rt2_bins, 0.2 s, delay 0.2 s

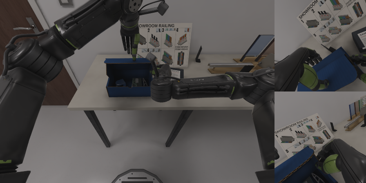R 554 -80 147, 77 40 -49, 53 -83 16, 0, tips 14 37 125, 21 55 125, 4 51 126, -12 49 120, -28 50 110. L 561 13 225, -10 1 -100, -100 -2 10, 58, tips 15 -10 124, 21 -84 125, 4 -83 125, -12 -84 122, -27 -86 109. Base. Head 0 45. Camera 103 -1 446, 71 0 -71, 0 -100 0

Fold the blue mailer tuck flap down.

0 128 128 128 128 128 128 255 128 128 128 128 128 128 128 128 128 128 128 128 128 128 128 129 128 122 128 128 128 100 128 128 128 128 128 128 128 128 128 128 128 128 128 128 128 128 128 128 128 128
